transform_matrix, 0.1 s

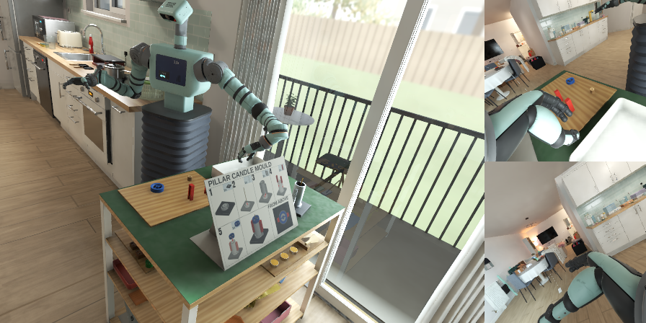R 370 -324 330, 72 66 -20, 68 -74 3, 81, tips 13 -10 103, 18 89 104, 3 90 105. L 276 551 185, -28 -30 -91, -78 63 4, 23, tips 12 -22 104, 20 -57 105, 6 -57 105. Base. Camera 1422 911 723, -87 -28 -42, -37 92 16
right matrix: 0.133 0.677 0.724 0.370 0.158 -0.735 0.659 -0.324 0.978 0.027 -0.205 0.330; gripper: 0.081; thumb: 0.013 -0.010 0.103; index: 0.018 0.089 0.104; middle: 0.003 0.090 0.105
left matrix: -0.564 -0.776 -0.282 0.276 -0.718 0.630 -0.296 0.551 0.407 0.035 -0.913 0.185; gripper: 0.023; thumb: 0.012 -0.022 0.104; index: 0.020 -0.057 0.105; middle: 0.006 -0.057 0.105
base: 0.000 0.000 0.000

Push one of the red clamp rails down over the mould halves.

right matrix: 0.133 0.678 0.723 0.370 0.156 -0.735 0.660 -0.324 0.979 0.025 -0.203 0.330
left matrix: -0.676 -0.662 -0.324 0.290 -0.623 0.748 -0.230 0.533 0.394 0.047 -0.918 0.181; gripper: 0.025; thumb: 0.013 -0.021 0.105; index: 0.020 -0.058 0.105; middle: 0.006 -0.058 0.105
